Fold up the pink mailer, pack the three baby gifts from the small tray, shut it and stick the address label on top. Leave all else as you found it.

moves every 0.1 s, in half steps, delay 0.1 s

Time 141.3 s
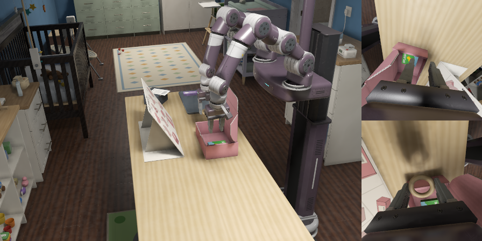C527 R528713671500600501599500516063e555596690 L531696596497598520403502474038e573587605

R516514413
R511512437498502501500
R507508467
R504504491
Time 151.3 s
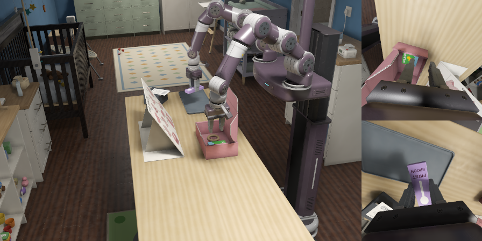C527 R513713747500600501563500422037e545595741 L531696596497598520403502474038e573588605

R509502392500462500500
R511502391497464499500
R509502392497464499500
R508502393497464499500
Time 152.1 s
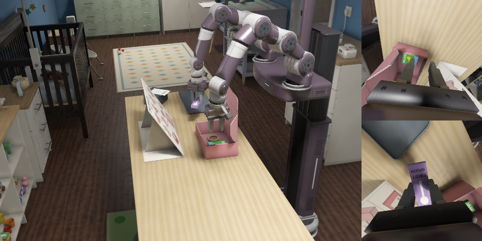C527 R516713699500600501594500467037e547595709 L531696596497598520403502474038e573588605

R509506392497462499500
R508508393497464499500
R508512393498464501500
R509514397498464501500
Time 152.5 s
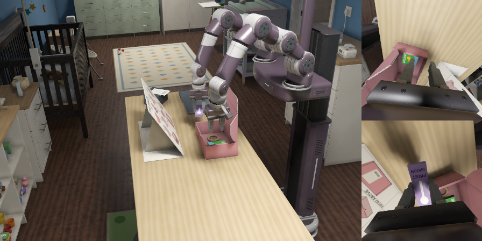C527 R517714675500600501600500494037e550599694 L531696596497598520403502474038e573588605

R507510414497470499500
R507508437497478499500
R503506469
R502504492
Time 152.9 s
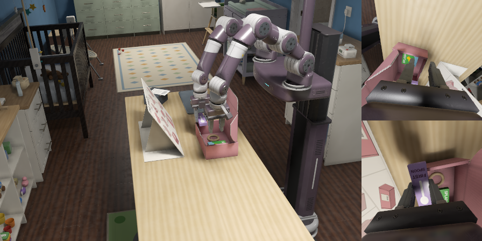C527 R519716656500600501599500517037e553606684 L531696596497598520403502474038e573588605

hold
hold
hold
hold
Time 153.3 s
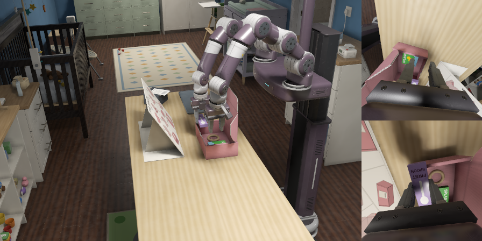C527 R519716655500600500598500518037e554607683 L531696596497598520403502474038e573588605

hold
hold
hold
B498504500
B494514499
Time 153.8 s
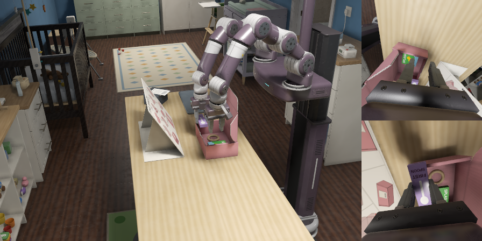C527 R519716655500600500598500518037e554607683 L531696596497598520403502474038e573588605

B488528498
R506500494 B483540498
B481546498
B481546498
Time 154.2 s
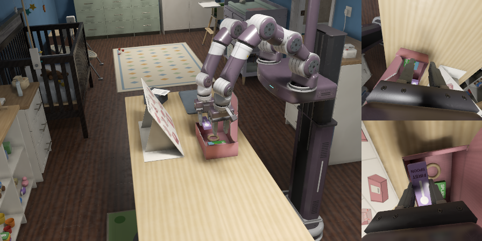C527 R525716646501600499599500517037e560606673 L537696588497598520403502475038e580587595

B483540498
B488528498
B494513499
hold
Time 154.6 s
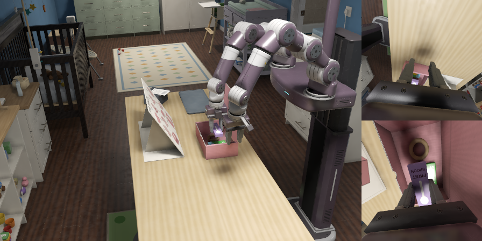C527 R536716629500600501599500517037e570607658 L548696570497598521403502475038e589588581

hold
hold
hold
hold
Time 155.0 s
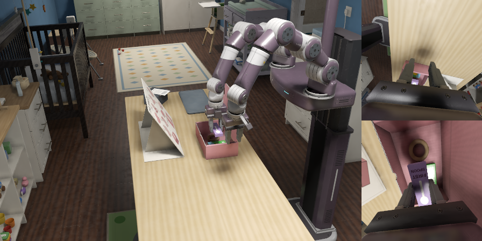C527 R535716631501600500599500516037e571607658 L547696572497598520403502476038e589588580

hold
hold
hold
R506526506
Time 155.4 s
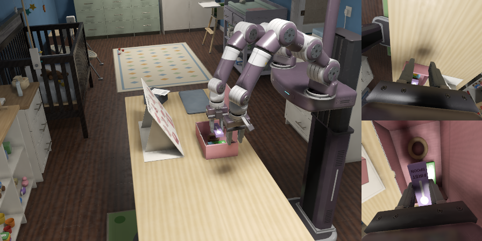C527 R536716630500600500599500517037e571607657 L548696571497598521403502475038e589588580

R512554505
R509574504
R505578504
R505558504
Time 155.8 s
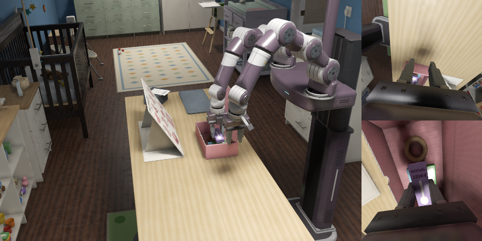C527 R537726630501600500599499517037e569614656 L548696571497598520403502475038e589588580

R502534504
R501518502 L504500503
R501512502498500501511
R501506502
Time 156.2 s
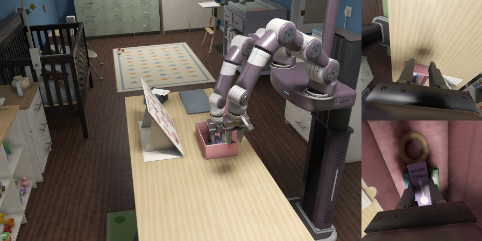C527 R537735631500600500599500516037e568622655 L548696571497598520403502475038e590587580

hold
hold
hold
hold
R501480502
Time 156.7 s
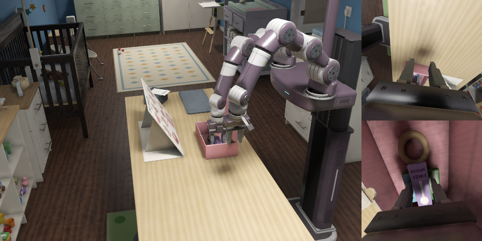C527 R537736631500600500599500516048e568622655 L548696571497598520403502475038e589588580

R498452501
R498426501
R497412506500502500492
R491422533496510497500
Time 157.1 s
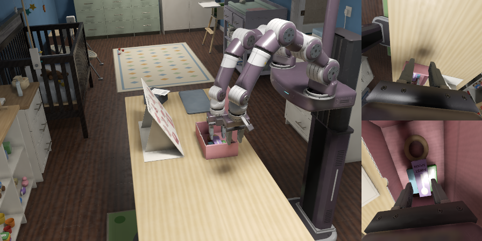C527 R536723630500600499599500516048e569614656 L548696571497598521403502475038e590588580

R484444561493520495481
R479468582490526494500
R478482592487528493489
R479488594487528493500
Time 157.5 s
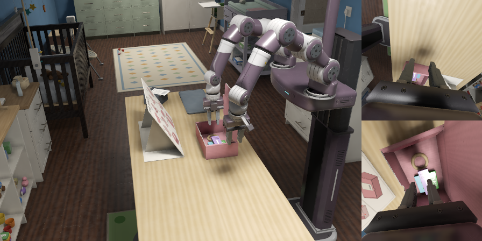C527 R532712644502600492600498501018e568601667 L548696571497598521403502475038e589588580

R479490594487528493490
R479490594487530493500
R479490591487528493495
R482492576490522494500
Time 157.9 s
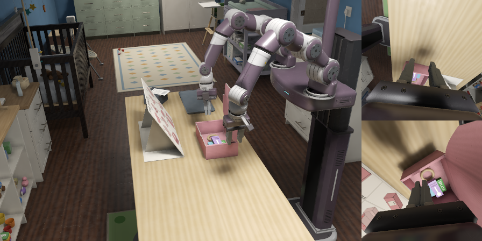C527 R527709665504598481597492479000e563597684 L548696571497598521403502475038e590588580

R487496555494518497500
R494498531497510499500
hold
hold
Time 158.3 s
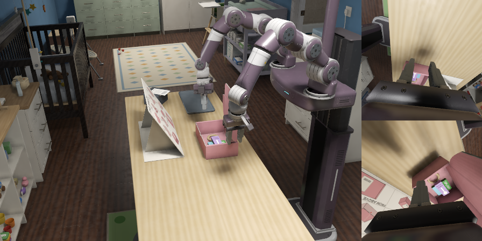C527 R524708675504597476594489469000e562597694 L548696571497598520403502475038e590588580

R502502499
hold
hold
R502502508499508498500 L489508522498502501500
R504502516499518494500 L474518544495504503500
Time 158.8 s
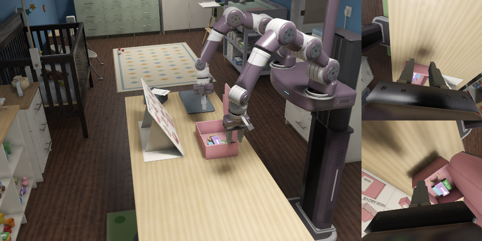C527 R524708675504597476594489469000e562597694 L548696571497598520403502475038e590588580

R505502522498526492500 L459526563493504504500
R506502527497530490500 L451530577493506504500
R505502529497534490500 L448534583492506507500
R506502528499534489500 L449534585492506507500
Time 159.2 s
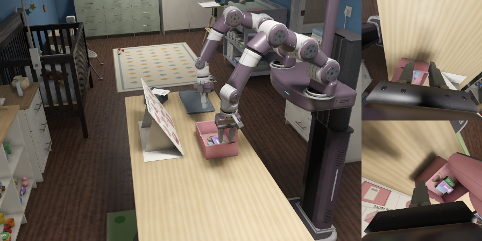C527 R525708679505596474586483453000e562597698 L539701584496599516402499479038e583591588

R508500527498534488500 L449534585494506506500
R508500527496534489500 L449536583493506504500
R511502528497534490500 L452544583498504501500
R513502527499534489500 L457550580504502498495
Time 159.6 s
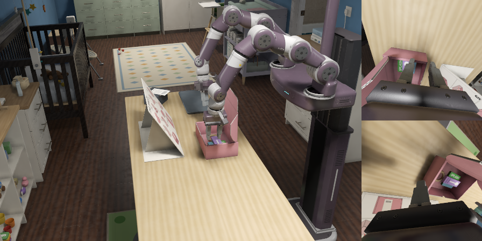C527 R526708686506595470569474432000e561597703 L528709603494599510401496484038e575599601

R519502526496532489500 L466556567504502495500
R530504525493532488500 L475562550504502495490
R548506521491530487500 L488554527504500498500
R570508516489528488500 L498538508503500501483
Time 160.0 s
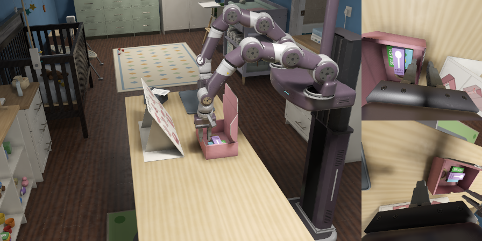C527 R530709692506594465547467418000e562596709 L520721618498599512401500485028e568614610

R589510508487520489500 L502520499
R602510499484512491500 L504508498501500502489
R593510479484508493500
R575510459488506495500e504500498 Le502496499
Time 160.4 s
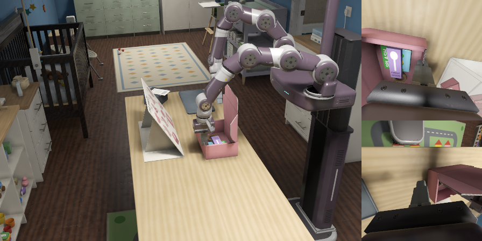C527 R548711694507589454530455416000e567595716 L519726619498599513401500485003e567619610

R540508448494502497500
R508504448
R499502464
hold
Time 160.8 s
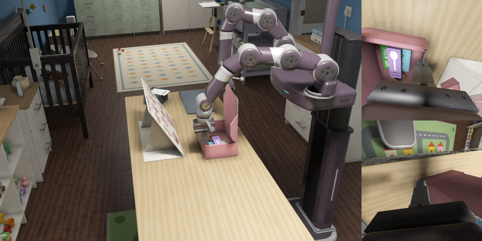C527 R558712684508586450526449418000e566596712 L519726619498599513401500485003e567619610

R502500499498500501500
hold
hold
hold
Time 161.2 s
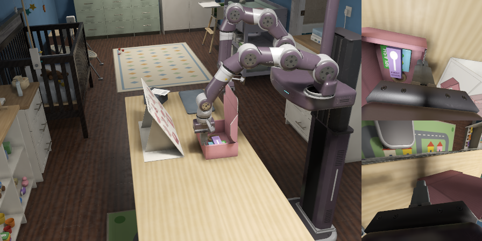C527 R557712683508586449526449418000e566596711 L519726619498599513401500486003e567619610

hold
R503502496
hold
R503502496
hold
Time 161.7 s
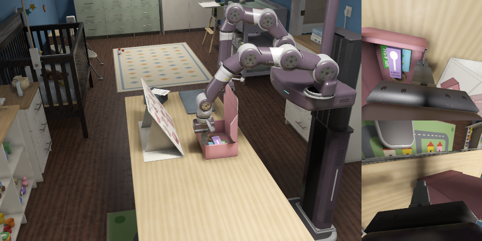C527 R557712683508586449526449418000e566596711 L519726619498599513401500486003e567619610

hold
hold
R469500494
R436500487500502500500
R432504485
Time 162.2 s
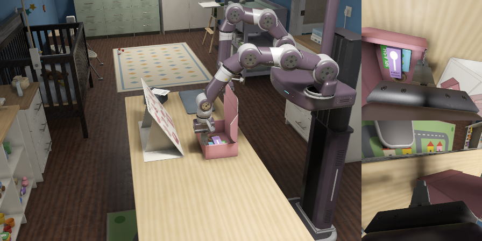C527 R554712682507586449526449418000e565596710 L519726619498599513401500486003e567619610

R442502482
R454500475
R465500469
R478502464
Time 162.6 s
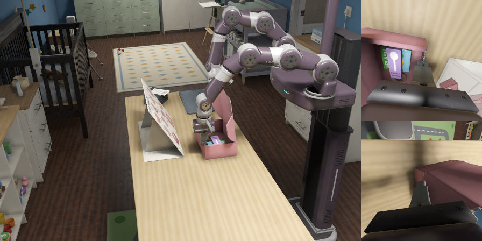C527 R541712678508586449526449418000e561599706 L519726619497599513401500484003e567619610

R487500459
R497500458
R505500463
R507502476
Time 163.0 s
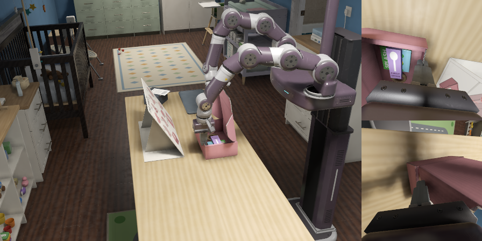C527 R538712669508586449526449418000e561600700 L519726619498599513401500484003e567619610

R504496491500500500500
R501468522507502501500
R499438553514504501500
R503426564517504502500
